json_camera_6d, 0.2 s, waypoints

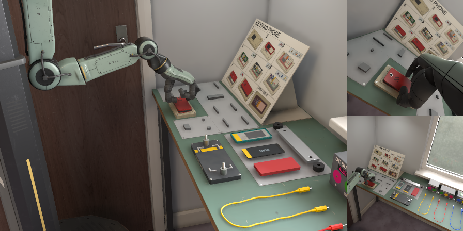R 31 -50 1511, 4 89 45, 97 -14 18, 17, tips 22 31 129, 23 82 131, 8 53 90, -13 49 79. Camera 667, -4 -89 -45
{"arm": {"position": [0.031, -0.050, 1.511], "rotation": [-0.222, -0.432, 0.874, 0.974, -0.136, 0.181], "gripper": 0.017, "thumb": [0.022, 0.031, 0.129], "index": [0.023, 0.082, 0.131], "middle": [0.008, 0.053, 0.090], "ring": [-0.013, 0.049, 0.079]}}

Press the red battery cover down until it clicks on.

{"arm": {"position": [0.030, -0.076, 1.498], "rotation": [-0.220, -0.431, 0.875, 0.975, -0.136, 0.178], "gripper": 0.030, "thumb": [0.021, 0.021, 0.132], "index": [0.021, 0.092, 0.133], "middle": [0.008, 0.053, 0.090], "ring": [-0.013, 0.049, 0.079]}}
